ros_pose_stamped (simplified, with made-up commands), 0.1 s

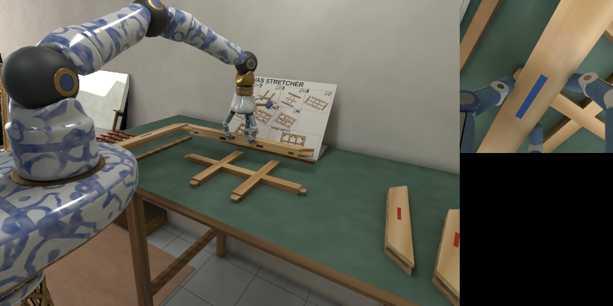R 638 -90 88, 0 -1 -100, -99 -14 0, 64, tips 0 -35 150, 38 20 147, -37 20 146. Base. Camera -183 -537 404, 79 48 -38, 53 -85 3
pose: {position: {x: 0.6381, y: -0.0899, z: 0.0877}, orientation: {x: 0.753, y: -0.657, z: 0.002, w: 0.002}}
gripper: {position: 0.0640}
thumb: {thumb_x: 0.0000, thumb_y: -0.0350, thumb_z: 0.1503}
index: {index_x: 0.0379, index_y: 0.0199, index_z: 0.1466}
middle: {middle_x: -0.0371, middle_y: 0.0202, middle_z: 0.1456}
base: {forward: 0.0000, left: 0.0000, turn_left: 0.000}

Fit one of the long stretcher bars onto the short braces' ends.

pose: {position: {x: 0.6794, y: -0.1279, z: 0.0835}, orientation: {x: 0.724, y: -0.690, z: 0.015, w: -0.004}}
gripper: {position: 0.0493}
thumb: {thumb_x: 0.0000, thumb_y: -0.0155, thumb_z: 0.1449}
index: {index_x: 0.0320, index_y: 0.0066, index_z: 0.1440}
middle: {middle_x: -0.0309, middle_y: 0.0067, middle_z: 0.1428}
base: {forward: -0.0001, left: 0.0000, turn_left: 0.000}
